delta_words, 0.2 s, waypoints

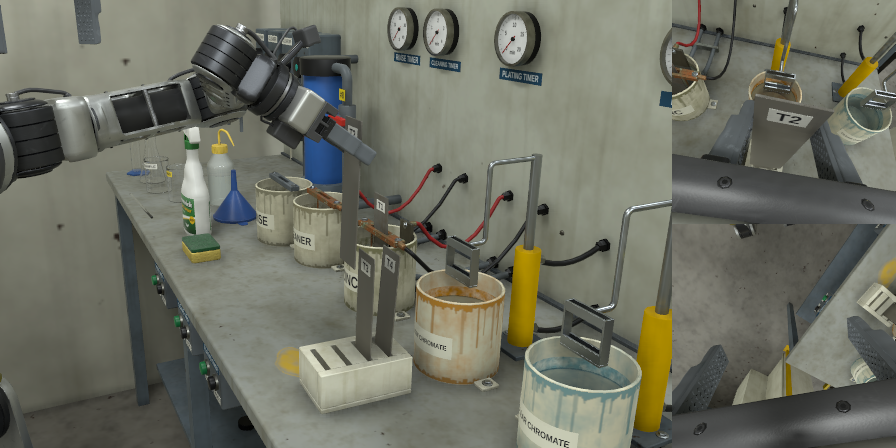R -262 35 638, 0 100 0, 34 0 94, 110. L 26 193 883, 75 59 31, 38 0 -92, 49. Camera 547, 0 32 95, 100 0 0

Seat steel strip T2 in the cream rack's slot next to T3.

R right 0 L left 13 down 52 near 9 tipright 1 close 10
